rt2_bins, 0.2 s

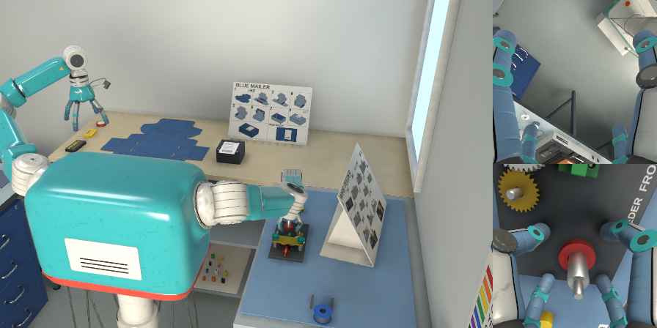R 563 -386 35, 0 0 -100, 58 82 0, 68, tips 0 -40 123, 40 0 123, 0 41 123, -40 0 124. L 416 309 486, 0 0 -100, 0 -100 0, 126, tips 0 73 123, 73 0 123, 0 -73 123, -73 0 123. Base. Camera -971 -534 1175, 85 18 -49, 20 -98 0

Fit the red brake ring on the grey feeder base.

0 128 128 135 128 128 128 120 128 128 128 128 128 128 128 127 128 128 128 128 128 128 128 128 128 128 0 128 128 128 128 128 128 128 128 128 128 128 128 128 128 128
